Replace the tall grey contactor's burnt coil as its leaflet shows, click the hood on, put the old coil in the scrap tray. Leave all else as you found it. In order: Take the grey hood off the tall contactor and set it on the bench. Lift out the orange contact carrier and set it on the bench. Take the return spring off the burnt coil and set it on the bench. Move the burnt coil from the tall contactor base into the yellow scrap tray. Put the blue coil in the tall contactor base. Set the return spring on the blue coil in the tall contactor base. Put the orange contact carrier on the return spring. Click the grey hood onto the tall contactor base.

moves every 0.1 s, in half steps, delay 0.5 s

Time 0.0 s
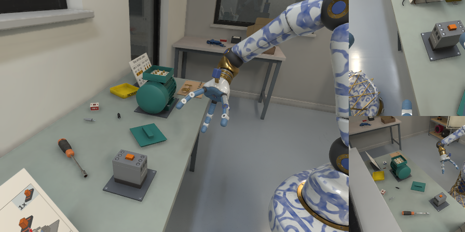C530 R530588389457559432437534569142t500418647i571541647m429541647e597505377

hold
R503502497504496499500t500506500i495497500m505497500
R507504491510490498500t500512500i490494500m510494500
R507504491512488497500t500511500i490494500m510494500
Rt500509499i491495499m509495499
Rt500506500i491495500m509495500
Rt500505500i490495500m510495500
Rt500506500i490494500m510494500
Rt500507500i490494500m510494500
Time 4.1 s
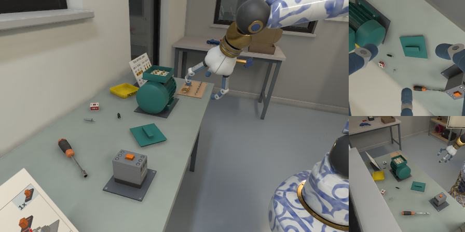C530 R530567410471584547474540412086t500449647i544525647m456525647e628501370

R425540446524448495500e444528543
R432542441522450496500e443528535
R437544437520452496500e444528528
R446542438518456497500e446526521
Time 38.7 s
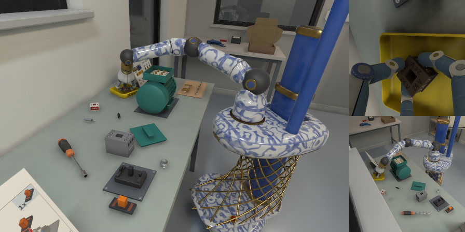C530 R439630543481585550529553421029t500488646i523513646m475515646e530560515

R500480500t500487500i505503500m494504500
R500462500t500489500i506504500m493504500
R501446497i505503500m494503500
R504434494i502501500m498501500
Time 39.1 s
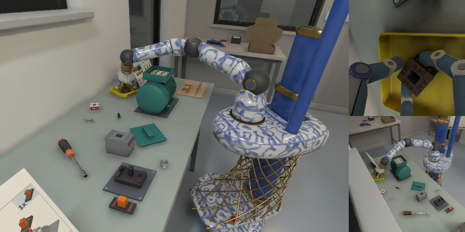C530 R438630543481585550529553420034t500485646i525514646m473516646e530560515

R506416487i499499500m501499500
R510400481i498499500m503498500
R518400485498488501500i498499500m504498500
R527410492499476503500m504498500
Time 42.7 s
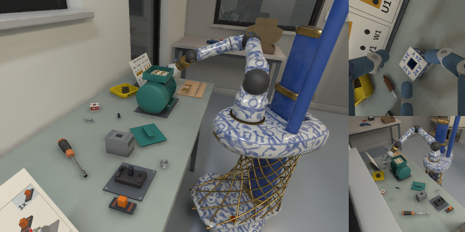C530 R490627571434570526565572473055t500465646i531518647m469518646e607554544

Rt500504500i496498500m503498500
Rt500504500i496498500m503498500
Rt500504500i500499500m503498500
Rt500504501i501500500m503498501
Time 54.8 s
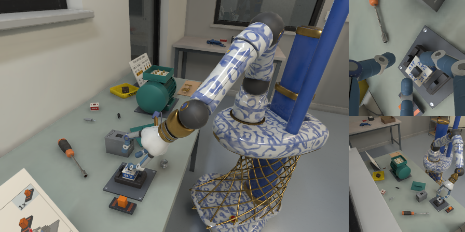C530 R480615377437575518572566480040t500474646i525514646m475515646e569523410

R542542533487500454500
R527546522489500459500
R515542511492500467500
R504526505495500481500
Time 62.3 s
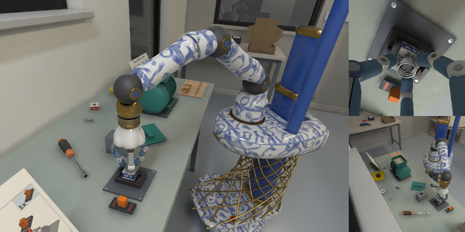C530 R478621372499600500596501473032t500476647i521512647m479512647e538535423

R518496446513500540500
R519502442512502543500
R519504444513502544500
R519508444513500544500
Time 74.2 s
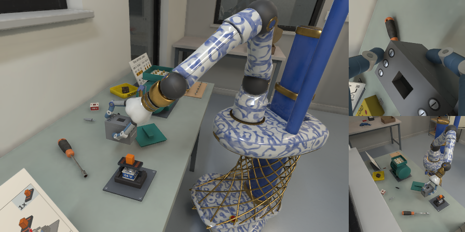C530 R465600396429568520565573482061t500459646i532519646m468518646e568515420

R511504479
Re507504491
Ri466483484m535483483
hold
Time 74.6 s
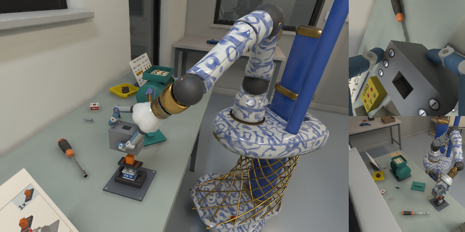C530 R472597378429568520565574482061t500459646i532519646m468519646e570517416

R498502501
R498516501497500497500
R498532501498500494500
R499544503
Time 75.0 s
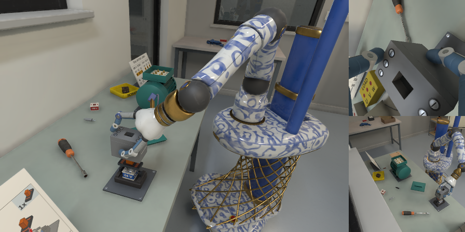C530 R474598374429568520565574482061t500459646i532519646m468519646e571520412

R500550500
R500548500
R500540500
R502522499
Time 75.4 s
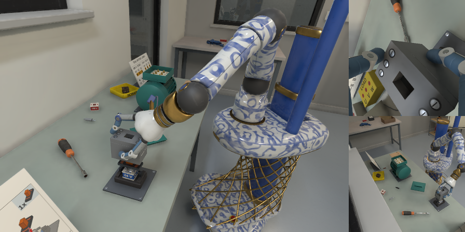C530 R473601374430569519566573481061t500459645i532519646m468519646e571520412

Rt500524493i465483483
R501498502
hold
hold
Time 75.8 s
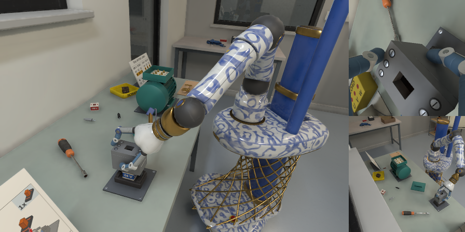C530 R473611374431569520567572482061t500459645i532519646m468519646e569524408

R501502502499500498500
R501506502
R501508502499500498500
R500508500
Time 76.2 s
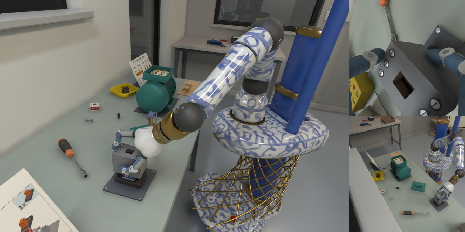C530 R473613374431569519567572482061t500460646i532519646m468519646e569526407

R500510500i465484483m535483483
R500510500
R501508502
R501508502
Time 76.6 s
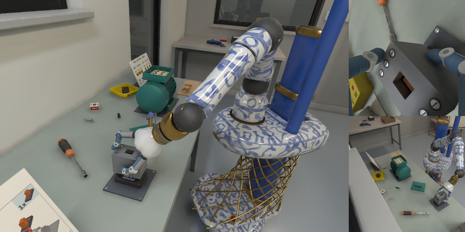C530 R473614374431570519567571481061t500460646i532519646m468519646e568526407

R502508499
R502508499
R502508499501500502500
R502508499
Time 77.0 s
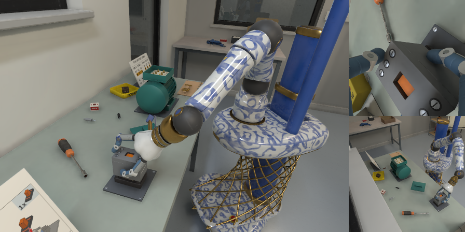C530 R473617374431570519568571481061t500460646i532520646m468519646e568527406

R502508499500500504500i464484483m536484483
R502510499500500504500
R504514499501500504500
R504518499501500504500
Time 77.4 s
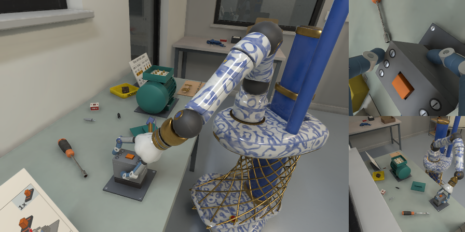C530 R473619374431570519568571481061t500460646i532520646m468519646e568528405

R504520499501500504500
R504522499501500504500
R502526499501500504500t500528491i468483485m532483485
R502528499501500504500
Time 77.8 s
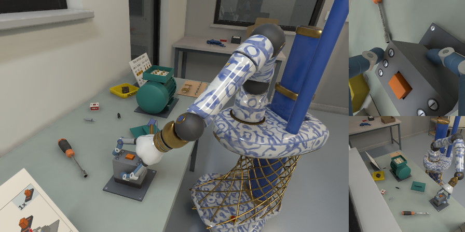C530 R474620374429568519565573481061t500458646i532519646m468519646e569529404

R504528499501500504500
R502528499i469488487m532488486
R502526499503500501500
hold
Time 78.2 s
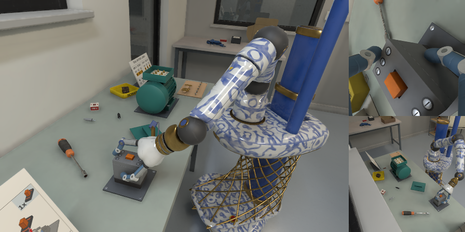C530 R474621374427565520563576482062t500455646i532515645m468515645e571531402

hold
hold
R500514500
R500504500
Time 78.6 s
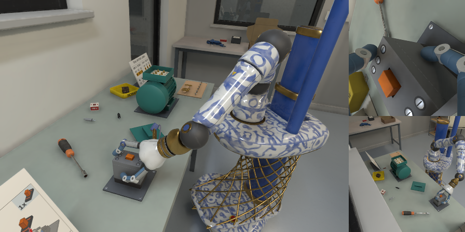C530 R474622374425563520561577483063t500449646i532510643m468510644e572532400

R500494500
R501490502
R501492502t500531492i468486486m533486485
Ri468484484m534484484
R504496499
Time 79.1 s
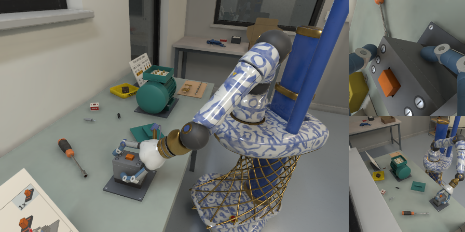C530 R474622374425563521561578483063t500450646i532510643m468510644e572533400

hold
R502498499t500521495i475486489m527486489
R502500499t500507499i491495498m510495498
R502502499t500499500i500500501m499500500
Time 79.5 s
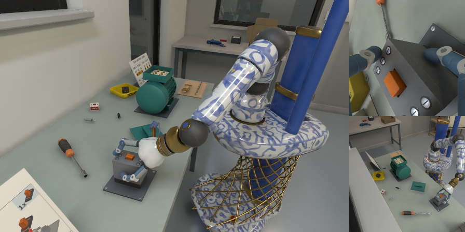C530 R474620374426564521562577483062t500455646i532515645m467515645e572531401

Rt500499500i500501500m499501500
R502502499t500499500i501501500m499501500
Rt500499500i501501500m499501500
R502498499t500498500i502502500m498502500
R510478498t500492499i512510500m489509500
R518454496t500487500i517513501m485512501
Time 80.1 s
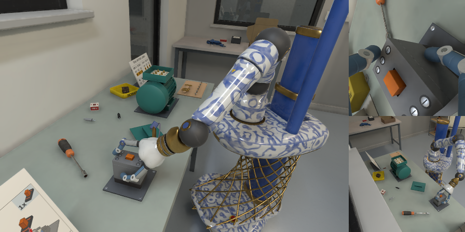C530 R474620374426564521561577483065t500452647i533515646m466515646e572531401

R528434494t500484500i518513501m483513501
R533422492t500491500i511508500
R536416493t500498500
R536418493t500502500
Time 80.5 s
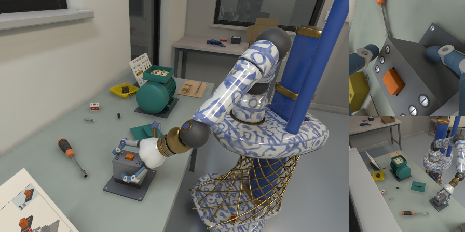C530 R475620374425563521561577483070t500450647i535517646m464517646e572531401

R528432494
R519450495m500501500
R511474496
hold
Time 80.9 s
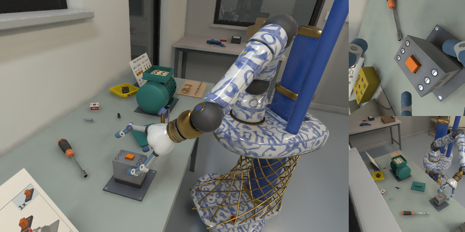C530 R481605372425563520561577483109t500435646i553530647m447530647e577523406

hold
hold
hold
hold
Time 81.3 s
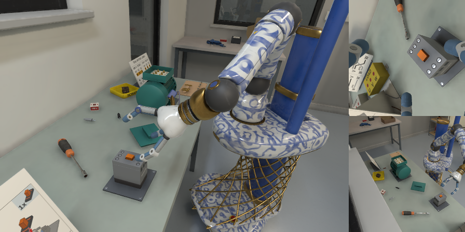C530 R487591371425563520561577483109t500437647i554531646m446531647e581516414

hold
hold
hold
hold
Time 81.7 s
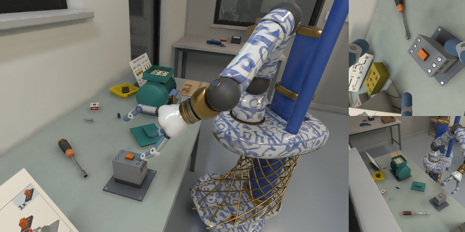C530 R487591371425563521561577483109t500437647i554531646m446531647e581516413

hold
hold
hold
hold
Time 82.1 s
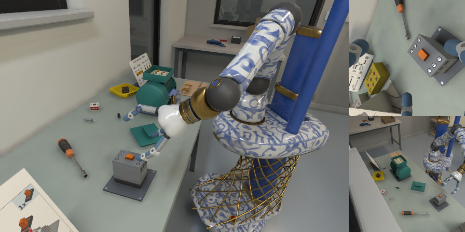C530 R487592371425563521561577483109t500437646i554531646m446531647e581516413

done
